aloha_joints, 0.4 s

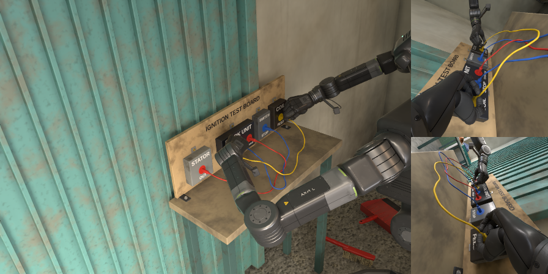R joints 106 38 -123 86 14 18 45, 616 -79 78, 54 32 -78, -1 93 37, 0, tips 16 37 106, 19 56 108, 7 44 66, -10 42 58, -22 41 52. L joints 51 60 -45 96 104 -37 -72, 582 244 78, 59 -18 -78, -21 91 -37, 0, tips 16 -36 106, 19 -56 107, 7 -44 65, -10 -42 58, -22 -41 52. Torso joints 219. Base. Camera -371 1053 925, 70 -50 -52, -63 -77 -10
[0.890, 1.041, -0.777, 1.683, 1.822, -0.649, -1.257, 0.00, 0.016, -0.036, 0.106, 0.019, -0.056, 0.107, 0.007, -0.044, 0.065, -0.010, -0.042, 0.058, -0.022, -0.041, 0.052, 1.856, 0.671, -2.142, 1.500, 0.243, 0.309, 0.789, 0.00, 0.016, 0.037, 0.106, 0.019, 0.056, 0.108, 0.007, 0.044, 0.066, -0.010, 0.042, 0.058, -0.022, 0.041, 0.052, 0.219, 0.000, 0.000, 0.000]

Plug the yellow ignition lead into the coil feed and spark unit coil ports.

[0.882, 1.090, -0.762, 1.745, 1.818, -0.631, -1.217, 0.32, 0.015, -0.016, 0.108, 0.016, -0.078, 0.108, 0.007, -0.044, 0.074, -0.010, -0.040, 0.066, -0.021, -0.040, 0.059, 1.901, 0.717, -2.153, 1.577, 0.242, 0.271, 0.801, 0.32, 0.015, 0.016, 0.107, 0.016, 0.078, 0.108, 0.007, 0.044, 0.075, -0.010, 0.041, 0.065, -0.021, 0.039, 0.059, 0.219, 0.000, 0.000, 0.000]
